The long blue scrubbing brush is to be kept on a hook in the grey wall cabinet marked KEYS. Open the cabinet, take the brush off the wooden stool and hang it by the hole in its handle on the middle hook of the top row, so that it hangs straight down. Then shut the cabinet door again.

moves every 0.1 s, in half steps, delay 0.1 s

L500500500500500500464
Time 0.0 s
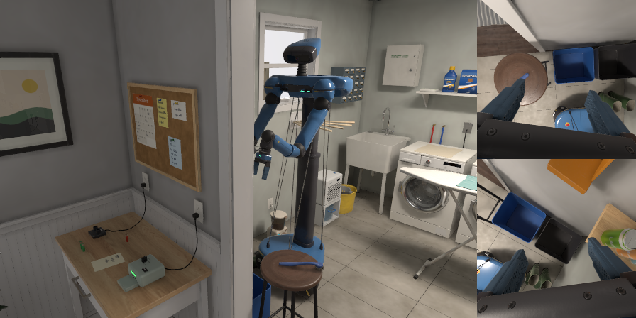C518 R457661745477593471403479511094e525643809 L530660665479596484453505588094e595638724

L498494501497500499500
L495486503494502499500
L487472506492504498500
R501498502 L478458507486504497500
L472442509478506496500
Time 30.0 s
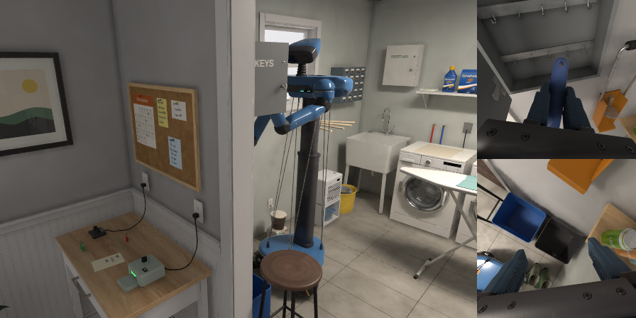C518 R457661745477593471403479511094e525643809 L502539672421532447453527584024e568598717

L477400480487498528500
L477402480486498529500
L475408478486498529500
L473414475486498529500
L472428473486500526500
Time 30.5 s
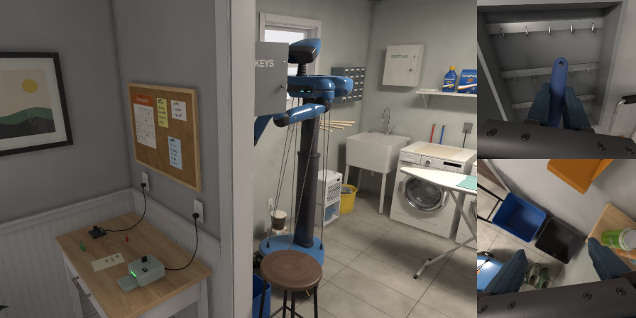C518 R457661745477593471403479511094e525643809 L495512666418504443445523581024e566586715

L471442471489500522500
L470460470491498516500
L470476470493498512500
L472488473
L475496478
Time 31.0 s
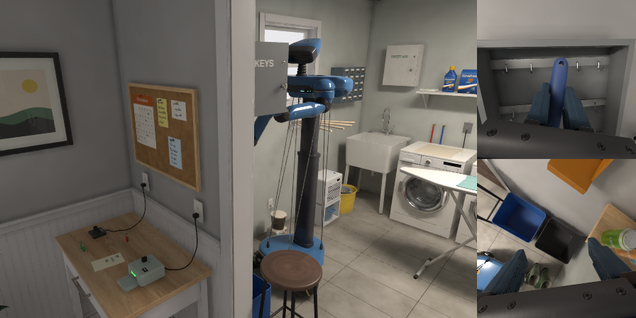C518 R457661745477593471403479511094e525643809 L486500658419486443441520578024e566579714

L484500484
L492500491
hold
hold
hold
hold
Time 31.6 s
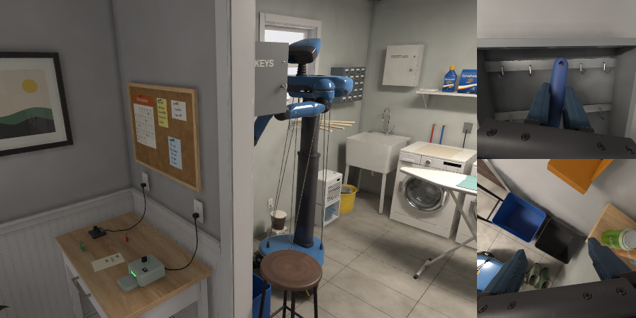C518 R457661745477593471403479511094e525643809 L483500655419486443441520578024e566576713

hold
L501498502
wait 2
L498502497
L494506492
L490510490
L488512486
L489510488
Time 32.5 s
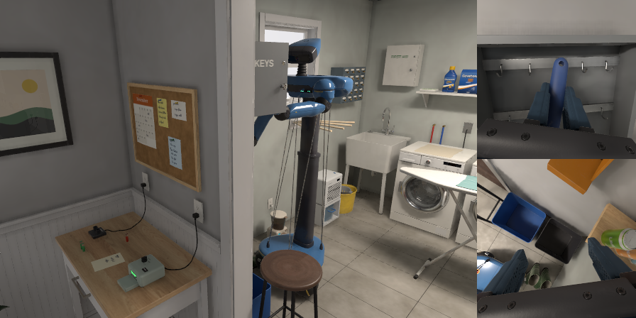C518 R457661745477593471403479511094e525643809 L482501653419486443441520578024e566576713

L493506493
L494504494
L495504496
L495504496
L494504494
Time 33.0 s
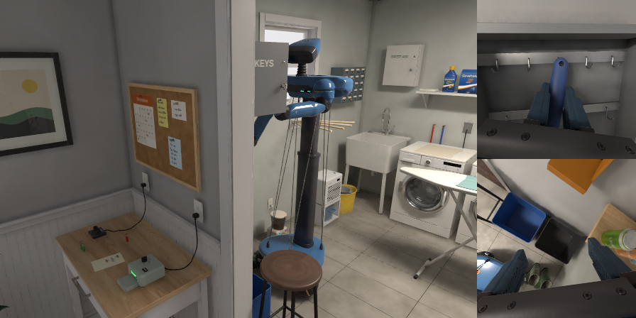C518 R457661745477593471403479511094e525643809 L479504651419486443441520578024e566575713

L494504494497500502500
L494504494494500506500
L494504494497502509500
L493502497498506511500
L494502499500508514500
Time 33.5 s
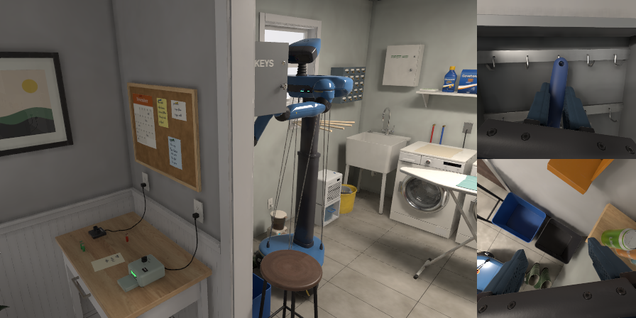C518 R457661745477593471403479511094e525643809 L477505649420481444441520578024e567577713

L494500499503508515500
L494500499505510514500
L494502499505510514500
L494502499502510513500
L494500499499510513500
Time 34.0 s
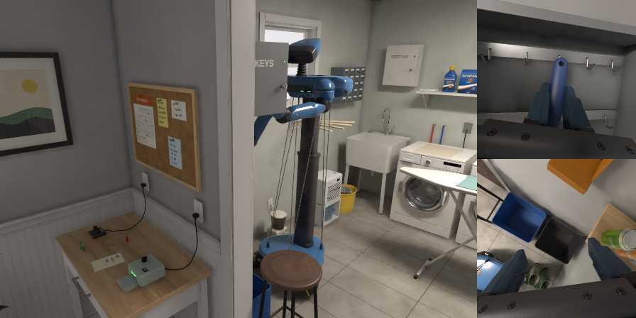C518 R457661745477593471403479511094e525643809 L475506648418470451446509584024e568580711

L494500499495510511500
L497500495491508508500
L498500494490504507500
L499500496489498505500
L499500498492490506500
